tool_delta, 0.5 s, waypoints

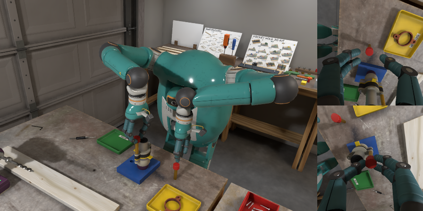R -57 531 776, 0 100 1, -74 0 -67, 14, tips 0 -16 145, 12 16 146, -12 14 146. L 108 591 762, 0 100 0, -37 0 -93, 41, tips 0 30 145, 12 -29 147, -12 -29 147. Base. Camera 721, 2 45 89, 100 -4 0

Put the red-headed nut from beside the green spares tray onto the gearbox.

R503500501501500634486t500517493i500486495m500490497 L500500501500500500501t500500500i500500500m500500500 B500500500
